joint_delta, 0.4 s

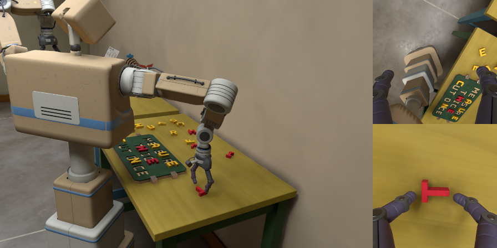R joints 73 107 -116 127 -51 -20 48, 104 -496 21, 0 0 -100, 59 81 0, 58, tips 0 -38 146, 0 37 146. L joints 165 36 -146 102 -84 51 -69, 321 382 403, 0 0 -100, 95 -31 0, 126, tips 0 75 146, 0 -74 147. Torso joints 589. Base. Camera -952 -719 701, 90 26 -36, 29 -95 5

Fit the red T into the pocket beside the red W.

R492469470478536489494501t500500500i500500500 B500500500
